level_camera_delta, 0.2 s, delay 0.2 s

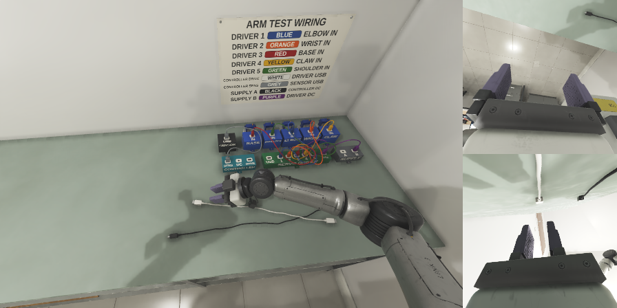R -54 581 276, -87 49 1, 0 2 -100, 27. L -386 254 10, 0 100 0, 98 0 17, 94. Base. Head -10 52. Camera 1472, 0 79 62, 100 0 0

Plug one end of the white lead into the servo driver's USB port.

R489518498498502503500 L500500500 B500500500 E500500
